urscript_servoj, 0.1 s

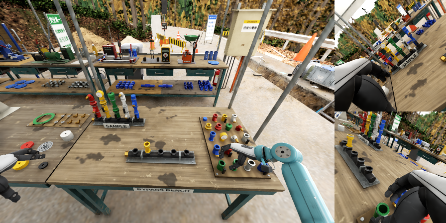R joints 0 26 21 105 64 -79 -22, 407 -332 80, -3 38 -93, 94 31 10, 42, tips 16 18 124, 24 75 126, 6 76 125. L joints 102 111 -110 139 46 -38 41, 373 389 229, 26 -2 -97, -96 10 -26, 96, tips 15 12 123, 21 -106 124, 4 -106 125. Torso joints 367. Base. Head -8 38. Camera 134 -12 620, 78 -11 -61, -14 -99 0
servoj([0.0049, 0.4514, 0.3676, 1.8325, 1.1227, -1.3751, -0.3789]) # right
rq_move(142) # right
set_thumb([0.016, 0.018, 0.124]) # right
set_index([0.024, 0.075, 0.126]) # right
set_middle([0.006, 0.076, 0.125]) # right
servoj([1.7764, 1.9292, -1.9244, 2.4311, 0.8077, -0.6628, 0.7184]) # left
rq_move(0) # left
set_thumb([0.015, 0.012, 0.123]) # left
set_index([0.021, -0.106, 0.124]) # left
set_middle([0.004, -0.106, 0.125]) # left
set_torso([0.367])
set_base([0.000, 0.000, 0.0000])
set_head([-0.1393, 0.6607])

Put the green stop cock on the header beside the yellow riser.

servoj([0.0219, 0.4944, 0.3178, 1.8506, 1.1114, -1.3918, -0.4551]) # right
rq_move(143) # right
set_thumb([0.015, 0.018, 0.124]) # right
set_middle([0.007, 0.075, 0.125]) # right
set_base([0.000, 0.000, -0.0001])
set_head([-0.1379, 0.6605])
